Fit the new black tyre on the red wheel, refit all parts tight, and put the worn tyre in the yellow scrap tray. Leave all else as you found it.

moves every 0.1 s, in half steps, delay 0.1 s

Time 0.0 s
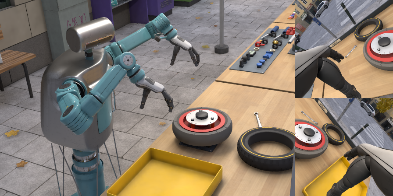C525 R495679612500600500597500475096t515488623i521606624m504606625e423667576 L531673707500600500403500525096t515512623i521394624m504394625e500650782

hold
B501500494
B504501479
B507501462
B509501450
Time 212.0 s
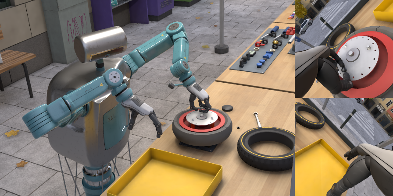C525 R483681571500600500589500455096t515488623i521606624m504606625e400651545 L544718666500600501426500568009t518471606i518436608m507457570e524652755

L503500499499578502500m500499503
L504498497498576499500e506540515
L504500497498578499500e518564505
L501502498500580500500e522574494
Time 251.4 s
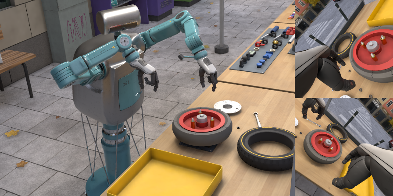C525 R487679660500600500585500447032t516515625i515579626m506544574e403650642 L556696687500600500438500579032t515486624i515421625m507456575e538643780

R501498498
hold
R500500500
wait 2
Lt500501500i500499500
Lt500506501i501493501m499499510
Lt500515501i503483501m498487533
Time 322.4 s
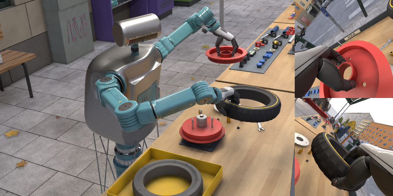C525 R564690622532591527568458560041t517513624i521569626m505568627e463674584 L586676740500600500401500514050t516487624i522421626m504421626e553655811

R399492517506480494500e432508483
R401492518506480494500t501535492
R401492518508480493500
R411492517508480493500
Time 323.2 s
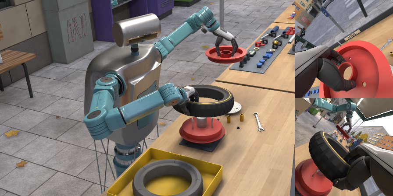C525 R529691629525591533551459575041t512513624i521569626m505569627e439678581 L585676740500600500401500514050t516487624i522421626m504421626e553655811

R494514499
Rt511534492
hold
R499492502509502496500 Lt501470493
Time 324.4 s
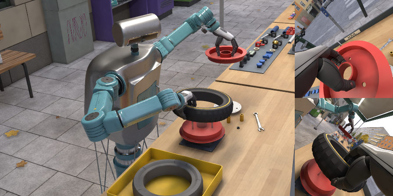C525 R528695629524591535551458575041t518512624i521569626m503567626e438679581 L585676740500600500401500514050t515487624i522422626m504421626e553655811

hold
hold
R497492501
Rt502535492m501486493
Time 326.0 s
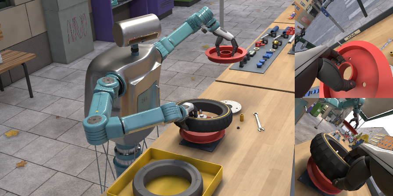C525 R529712633524591535551458575041t515512624i521568626m504568627e438683582 L585676740500600500401500514050t515487624i522422626m504421626e553656811

R495518497
R494508494
R491504491
R491504491
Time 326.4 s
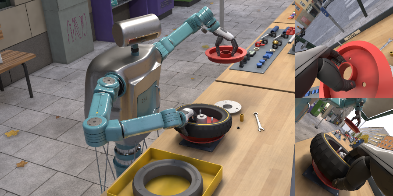C525 R528717632524591535551458575041t515512624i521569626m504568627e437685582 L586676740500600500401500514050t515487624i522422626m504421626e553656811

R490506492
R491510495508500498500
R493512496
R495510497t507534493m500484493
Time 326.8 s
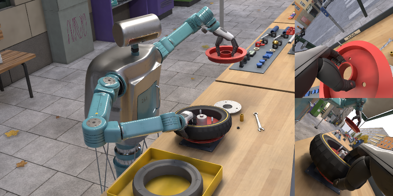C525 R528720631525590536551457574040t513513624i521568626m504568626e436686582 L586676740500600500401500514050t515487624i522422626m504421626e553656811

R495506497
hold
hold
hold
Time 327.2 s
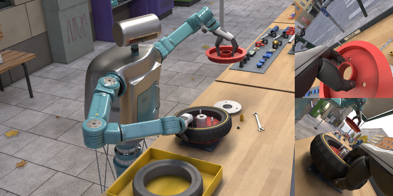C525 R528722631525590536550456574040t514513624i521568626m503568626e436687582 L586676740500600500401500514050t515487624i522422626m504421626e553656811

R496502498
R496508498
R496512498
R496512500
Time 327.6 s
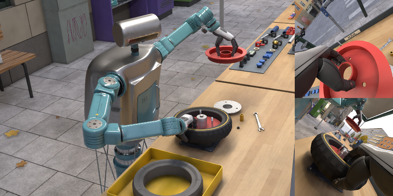C525 R528724631525590537551456574040t515512624i521568626m503568626e436687582 L585676740500600500401500514050t515487624i522422626m504421626e553656811

hold
hold
R496496498
hold
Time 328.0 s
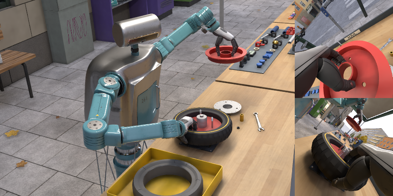C525 R528725631525589537551455574040t516512624i521568625m503567626e436688582 L585676740500600500401500514050t515487624i522422626m504421626e553656811

R497502501495500504500t503527496i500483495m501489496
Rt501509500i500494499m500496499
Rt500499500i500501500m500501500
R496496498501500498500i500502500m500502500
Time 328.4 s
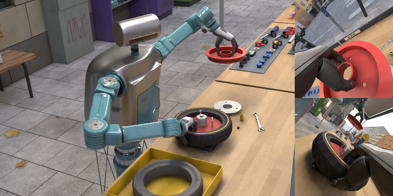C525 R528726631523591535551458575043t516510625i521568626m503567626e437688582 L585676740500600500401500514050t515487624i522422626m504421626e553656811

Rt500500499i500503500m500503500
Rt500499500i500502500m500503500
Rt500496500i500507500m500507500
Rt500493500i500514499m500515499
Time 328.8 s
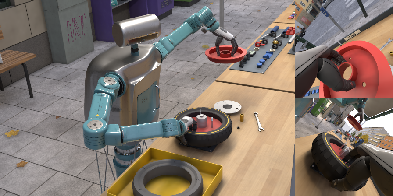C525 R527726631524591535551458575049t516508624i521572626m503572626e436688582 L585676740500600500401500514050t515487624i522422626m504421626e553656811

Rt499490500i500517500m501518499
Rt499491500i500515500m501515499
Rt500496500i500508500
Rt500501500
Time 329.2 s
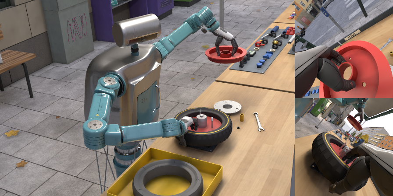C525 R527726631524591535551458575078t515498624i521591626m504591625e436688582 L585676740500600500401500514050t515487624i522422626m504421626e553656811

Rt500504500
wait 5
R500500500
R501500498
hold
R498500499
Li498520496
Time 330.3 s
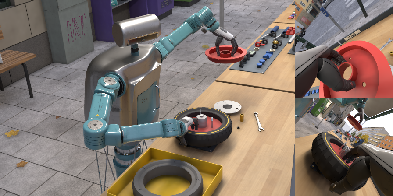C525 R527726631524591535551458575075t515502624i521591625m504592625e436688582 L585676740500600500401500514050t515487624i522422626m504421626e553656811

hold
R500494500
R500482500
R500460500e501480498
R500436500
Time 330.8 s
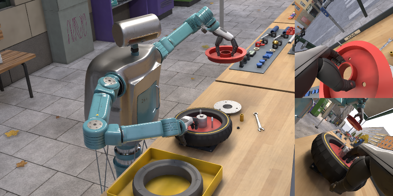C525 R528723631524591535551458575075t515502624i521591625m504592625e436686582 L585676740500600500401500514050t515487624i521421626m504421626e553655811

R498418499
R498406499
R498400499499504502500
R496400495498514504500
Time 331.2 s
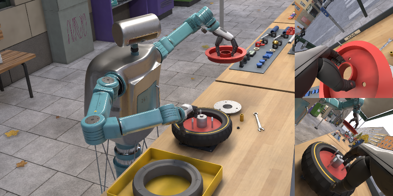C525 R527705631524591535552458575075t515502624i521591625m504592625e437680582 L585676740500600500401500514050t515487624i521421626m504421626e553655811

R492414486495530509500
R488438477491550513500
R482460474489564517500
R483472472490568518500
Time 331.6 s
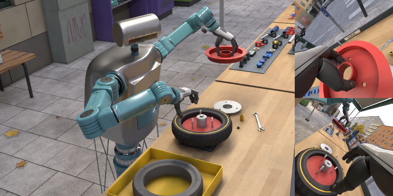C525 R526689627525594522573466559075t515502624i521591625m504592625e431674582 L585676740500600500401500514050t515487624i521421626m504421626e553655811

R484478471492570518500e482474504
R485480469494572519500e497472501
R486478467496572520500e513472501
R486478467499570522500e530470500
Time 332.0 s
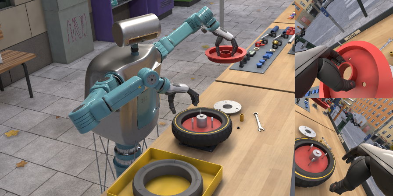C525 R522685620519598505597481516075t515502624i521591625m504592625e430668583 L585676740500600500401500514050t515487624i521421626m504421626e553655811

R488478468500570521500
R488478468500568521500
R489480474502558517500
R492488482502540513500
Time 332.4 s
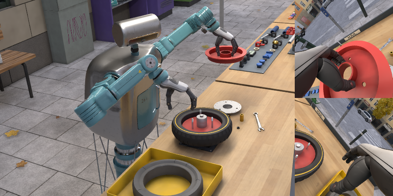C525 R519680612505600500594495467075t515502624i521592625m504592625e438661583 L585676740500600500401500514050t515487624i521421626m504421626e553655811

R494494490501522507500
R497498496500510504500
hold
hold
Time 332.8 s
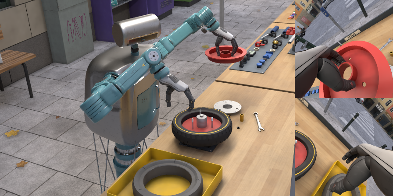C525 R518679610500600500588500452075t515502624i521592625m504592625e441660583 L585676740500600500401500514050t515487624i521421626m504421626e553655811

L493500487
L486504472500498500500
L474510444500496500500
L464514421500496500500
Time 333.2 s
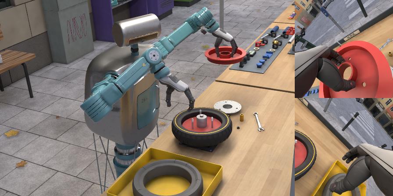C525 R518679611500600500588500453075t515502624i521592625m504592625e441660583 L583677736500600500401500513050t515487624i521421626m504421626e556653807

L456520402502496501500e534450414
L450524392502494501500t500470494i500520496e533446395
L449524390500492500500e528452383
L449524390500494500500e520460376
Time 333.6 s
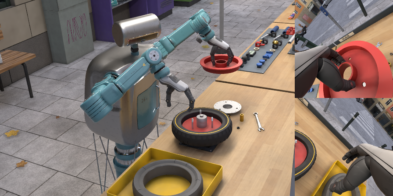C525 R518679610500600500588500453075t515502624i521592625m504592625e441660583 L574683715499600501400499509050t514487624i521422626m504421626e562643785

L449524390500494500500e510466371
L448524391500494500500e500474368
L448524391500494500500t504469493i499519496e491484367
L449524390500494500500e479488369
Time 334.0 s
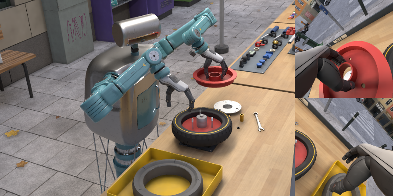C525 R518679610500600500588500453075t515502624i521592625m504592625e441659583 L563689692499600502400499504050t513487624i522422626m504421626e563637757

L449524390500494500500e458480374
L449522390500494500500e449486381
L450520392498494499500e449504385
L452524400498494499500e460530395
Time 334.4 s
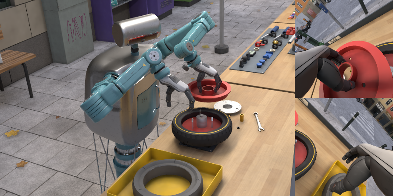C525 R518679610500600500588500453075t515502624i521592625m504592625e441659583 L552694668499600503400499499050t514487624i522422626m504421626e553636730

L464530421e472546414
L475534445500498500500e486552438
L488532473e501544466
L495528493e508532486
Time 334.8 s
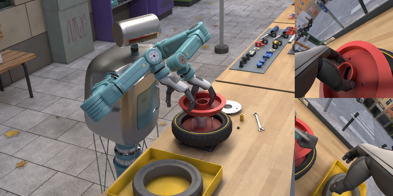C525 R518679610500600500588500453075t515502624i521592625m504592625e441659583 L544703652499600503400500496050t514487624i522422626m504421626e549646716

L500514500e506516497
Le502502501
L500496500
L499496502
